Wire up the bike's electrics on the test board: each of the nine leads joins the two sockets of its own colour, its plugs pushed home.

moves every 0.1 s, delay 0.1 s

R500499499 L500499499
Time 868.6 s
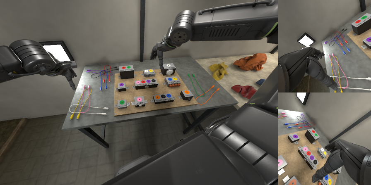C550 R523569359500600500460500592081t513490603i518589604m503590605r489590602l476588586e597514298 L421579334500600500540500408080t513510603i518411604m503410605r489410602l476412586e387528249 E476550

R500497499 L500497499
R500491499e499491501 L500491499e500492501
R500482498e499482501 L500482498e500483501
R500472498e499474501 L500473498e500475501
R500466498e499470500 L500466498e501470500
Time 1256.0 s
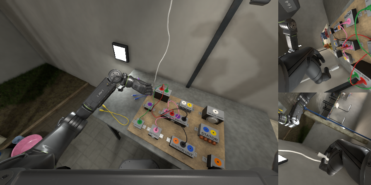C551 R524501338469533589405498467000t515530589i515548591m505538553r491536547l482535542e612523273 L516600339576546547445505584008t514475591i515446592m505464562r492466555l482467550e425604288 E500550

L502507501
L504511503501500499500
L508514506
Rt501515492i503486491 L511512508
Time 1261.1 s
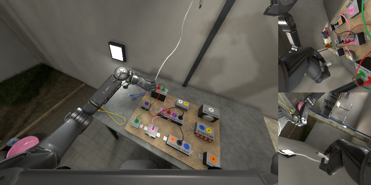C551 R546507347469533589405499467000t515530590i516548591m505538553r491536547l482535542e624533265 L524599344576544547445506584001t515471590i515452591m505463553r491465547l482465543e438602291 E500550

B476446461
B476443460
B476445460
B478449462
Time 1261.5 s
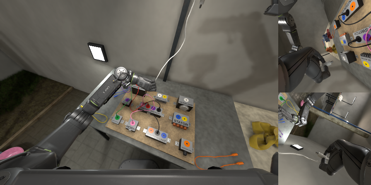C551 R546507347468533589406498467000t515530590i516548591m505538553r491536547l482535542e621533267 L522599344576545547445505584001t515471590i515452591m505463553r491465547l482465543e435602292 E500550

B481456467
B485465474
B490476483
B495488492
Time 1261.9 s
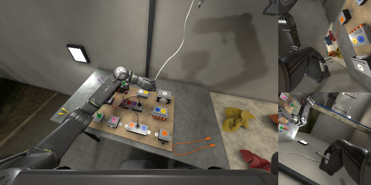C551 R545507348468533589406497467000t515530590i516548591m505538553r491536547l482535542e617533270 L522599345576545547445505584001t515471590i515452591m505463553r491465547l482465543e431602292 E500550

hold
hold
hold
hold
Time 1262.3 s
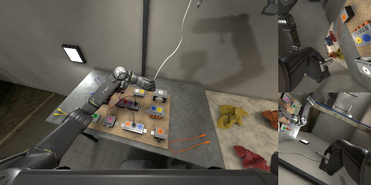C551 R545507348469533589406498467000t515530590i516548591m505538553r491536547l482535542e618533270 L522599345576545547445505584001t515471590i515452591m505463553r491465547l482465543e432602291 E500550

hold
hold
hold
hold
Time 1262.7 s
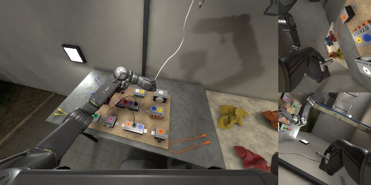C551 R546507348468533589406498467000t515530590i516548591m505538553r491536547l482535542e617533270 L523599344576545547445505584001t515471590i515452591m505463553r491465547l482465543e431602292 E500550

R497499499
hold
hold
R509499500 L498496499500499500500
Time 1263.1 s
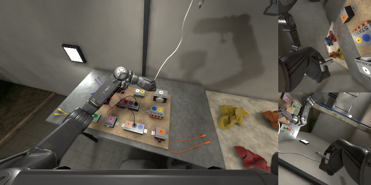C551 R546507348469533589406498467000t515530590i516548591m505538553r491536547l482535542e618533269 L523599344576545547445505584001t515471590i515452591m505463553r491465547l482465543e432602292 E500550

R518500504 L496494500500498500500
R530503509 L493492501500497499500
R539509512500499500500 L492492502500497499500
R541524516499498499500 L489492504501496499500
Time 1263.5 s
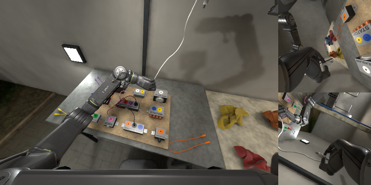C551 R552508350468533589406498467000t515530590i516548591m505538553r491536547l482535542e619535268 L522597345575544549443505582001t515471590i515452591m505463553r491465547l482465543e431602292 E500550

R537539518499498499500 L485492506501495499500
R522554518498497499500 L482492507501494499500
R507562516498497499500 L479493507501493499500
R493567514498497499500 L477494508501493499500
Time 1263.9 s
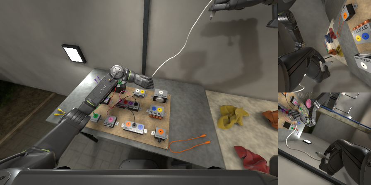C551 R563521356466535587407498464000t515530590i516548591m505538553r491536547l482535542e621542267 L517595347573543553439505579001t515471590i515452591m505463553r491465547l482465543e426601291 E500550

R486568512499497499500 L474495510501493499500
R482568510499497499500 L473496511500493498500
R480568509499497499500e498517506 L472497511500492498500
R478568509498498499500 L473498511501492498500
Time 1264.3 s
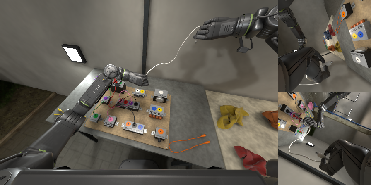C551 R560544360463536586408498461000t515530590i516548591m505538553r491536547l482535542e622549267 L509594351569542559433506574001t515471590i515452591m505463553r491465547l482465543e422601289 E500550

R477568508498498499500 L472499511501492499500
R476567507498498499500 L472499512501493499500
R476568507499497499500 L472500512501493499500
R477567507499497499500 L473502512501493499500
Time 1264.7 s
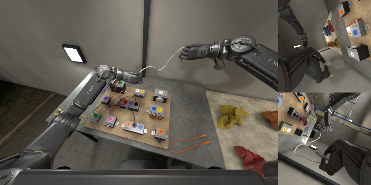C551 R552567363461538584409498459000t515530590i516548591m505538553r491536547l482535542e620556271 L500593355564541565427506568001t515471590i515452591m505463553r491465547l482465543e417601286 E500550

R478568506499497499500 L472503511501492499500
R480568505499498499500 L473503511501492499500
R481569505499498499500 L473504511501492499500
R483569504499498499500 L476506510501492499500
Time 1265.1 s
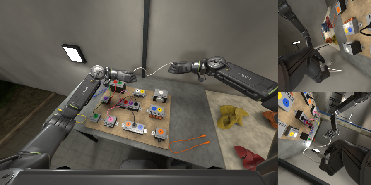C551 R545589366459539582410498456000t515530590i516548591m505538553r491536547l482535542e616565276 L491594360558539571421506561001t515471590i515452591m505463553r491465547l482465543e413602283 E500550

R486569503498498499500 L479507508501493499500
R489564501 L482508507501493499500
R493556500499499499500 L484508506501494499500
R496545499 L488509504501495500500
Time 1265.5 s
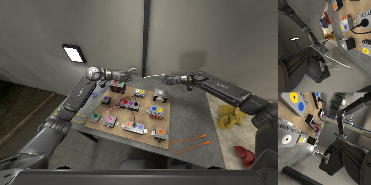C551 R541612367457541580411498454000t515530590i516548591m505538553r491536547l482535542e611576279 L484597363553538576416507555001t515471590i515452591m505463553r491465547l482465543e411603280 E500550

R498536499 L492508502501496500500
R499526499 L494509501501497500500
R499519499 L496508500e504506496
R500511499 L497506500500498500500
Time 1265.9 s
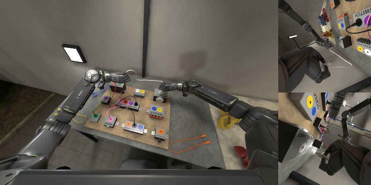C551 R540624367457541580412498453000t515530590i516548591m505538553r491536547l482535542e607582280 L481600364549537579414506551001t515471590i515452591m505463553r491465547l482465543e410604279 E500550

R500505499
hold
hold
hold
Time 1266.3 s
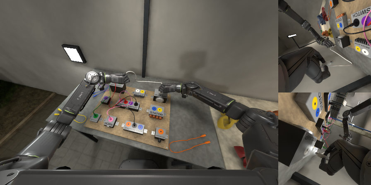C551 R540626368457541580411498453000t515530590i516548591m505538553r491536547l482535542e607583280 L481601365548537579413507550001t515471590i515452591m505463553r491465547l482465543e411605278 E500550

R500503499500500502500
R501507499500500504500
R501510499500501506500
R502511499501501506500
R501510499
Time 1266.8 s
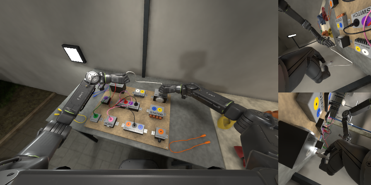C551 R541629368456540580412494454000t515530590i516548591m505538553r491536547l482535542e606586279 L481601365548537579413507550001t515471590i515452591m505463553r491465547l482465543e411605278 E500550

R500507499
R500504499500500501500
hold
hold
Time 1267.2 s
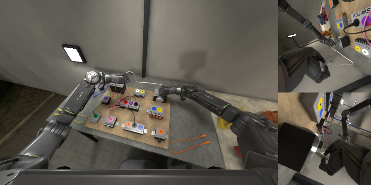C551 R541631368455538581412492454000t515530590i516548591m505538553r491536547l482535542e604588279 L481601365548537579413507550001t515471590i515452591m505463553r491465547l482465543e411605278 E500550

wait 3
R501500499
R502500499
R503502499
R502503499
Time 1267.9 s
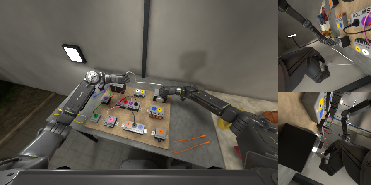C551 R541631368454538581412492454000t515530590i516548591m505538553r491536547l482535542e604588279 L481601365548537579413507550001t515471590i515452591m505463553r491465547l482465543e411605278 E500550

R501504498
R501504497
R500505496
R500506497 L500499499
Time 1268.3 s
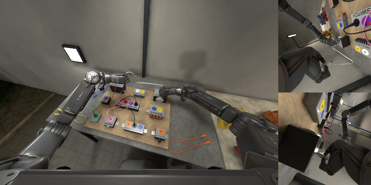C551 R542633367454538581412492454000t514530589i516548591m505538553r491536547l482535542e604589278 L481601365548537579413507550001t515471590i515452591m505463553r491465547l482465543e411605278 E500550

hold
hold
R500503499
hold
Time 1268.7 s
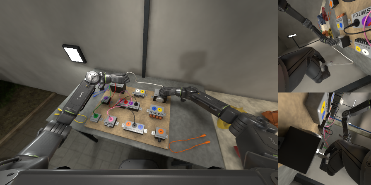C551 R542634367454538581412492454000t513530589i515548591m505538553r491536547l482535542e604589279 L481601365548537579413507550001t515471590i515452591m505463553r491465547l482465543e411605279 E500550

hold
R500503499t505521486i504481486r500501500
R500504499t506523483i506478483
R500505499t506525482i506477482
R501507499
R501508499
R501509499
